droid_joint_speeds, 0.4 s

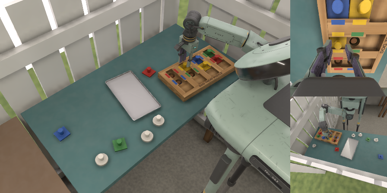R joints 83 105 -76 110 -71 98 -58, 628 -189 79, 0 0 -100, -100 2 0, 37. Torso joints 568. Base. Camera -24 569 996, 50 -38 -78, -61 -80 0

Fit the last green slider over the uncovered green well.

[-0.11, 0.15, 0.15, 0.30, 0.23, -0.05, 0.58, 0.70, 0.000, 0.000, 0.000, 0.000]
